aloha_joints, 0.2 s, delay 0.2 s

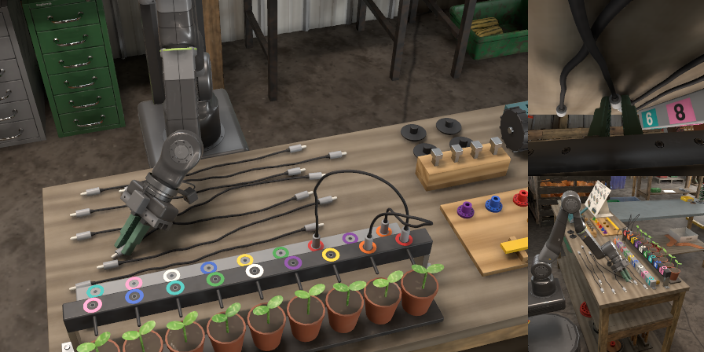R joints 10 32 112 -88 35 -52, 539 -219 17, 35 -65 -67, 88 47 0, 13. Torso joints 279. Base. Camera 1504 -178 1056, -71 18 -68, 26 97 -1
[0.177, 0.553, 1.963, -1.539, 0.616, -0.906, 0.12, 0.279, 0.000, 0.000, 0.000]

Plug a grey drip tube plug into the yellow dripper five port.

[0.080, 0.427, 1.766, -0.899, 0.745, -1.403, 0.00, 0.279, 0.000, 0.000, 0.000]
